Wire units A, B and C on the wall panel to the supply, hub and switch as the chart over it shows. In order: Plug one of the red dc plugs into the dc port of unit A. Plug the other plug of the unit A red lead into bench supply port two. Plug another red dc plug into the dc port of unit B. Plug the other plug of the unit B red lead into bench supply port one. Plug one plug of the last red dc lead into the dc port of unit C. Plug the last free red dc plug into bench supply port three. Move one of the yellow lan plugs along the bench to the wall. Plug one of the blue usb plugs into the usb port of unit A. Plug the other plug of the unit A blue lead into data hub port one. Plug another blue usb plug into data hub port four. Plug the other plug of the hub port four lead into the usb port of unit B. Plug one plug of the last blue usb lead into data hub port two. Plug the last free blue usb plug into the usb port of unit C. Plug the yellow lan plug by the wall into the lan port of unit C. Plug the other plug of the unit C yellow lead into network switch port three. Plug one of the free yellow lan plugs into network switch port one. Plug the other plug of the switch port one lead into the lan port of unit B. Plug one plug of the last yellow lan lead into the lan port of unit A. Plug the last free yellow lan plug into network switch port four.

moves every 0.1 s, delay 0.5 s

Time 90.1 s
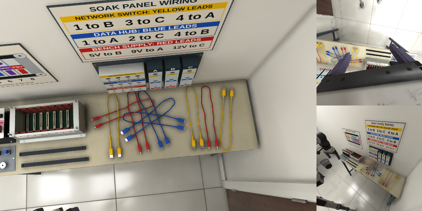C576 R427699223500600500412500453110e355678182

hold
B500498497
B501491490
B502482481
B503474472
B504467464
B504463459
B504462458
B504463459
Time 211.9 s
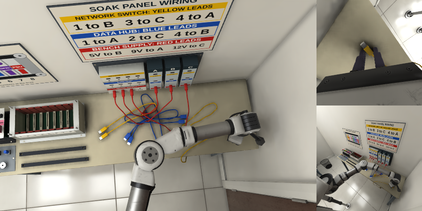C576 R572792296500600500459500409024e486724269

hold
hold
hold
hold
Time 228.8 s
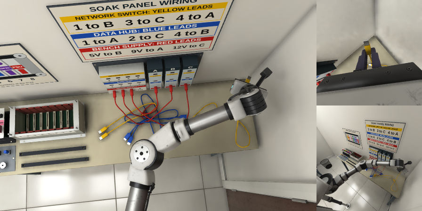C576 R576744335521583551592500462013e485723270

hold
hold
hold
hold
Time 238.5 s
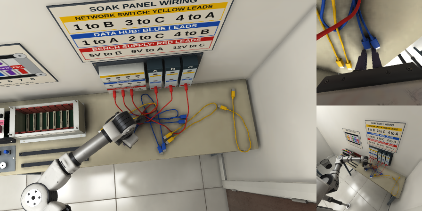C576 R458793289487598485576500435015e398735237

hold
hold
hold
hold
R500500500500500500464
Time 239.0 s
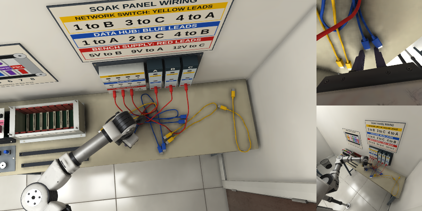C576 R458793289487598485576500435035e398735237

hold
hold
hold
hold
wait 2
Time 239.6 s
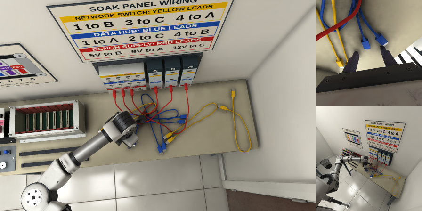C576 R458793289487598485576500435060e398735237

hold
hold
hold
hold
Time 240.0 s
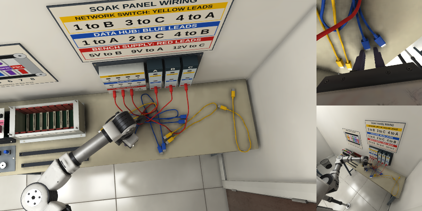C576 R458793289487598485576500435024e398735237

hold
hold
hold
R502499504
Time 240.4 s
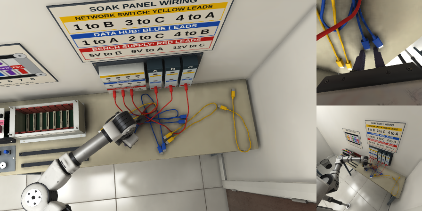C576 R458793289487598485576500435024e398735237

R505498508500501500500
R507497511
R508498512
R508499511
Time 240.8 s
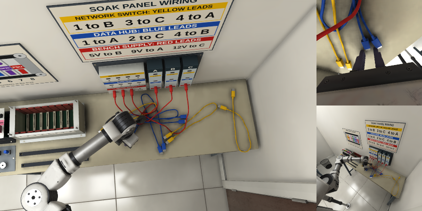C576 R458793289487598485576500435024e398735237

R508500509
R505500505
Re501465502
hold
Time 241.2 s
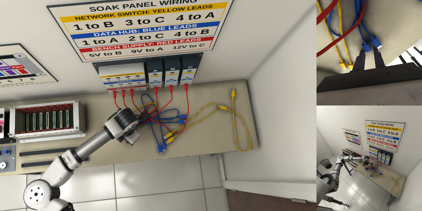C576 R460792292487598485575500434024e400735239

Re499465500
Re499465500
hold
hold
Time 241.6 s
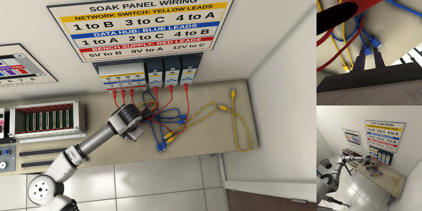C576 R463792295487598485575500434024e404734243

Re499480500
hold
hold
hold
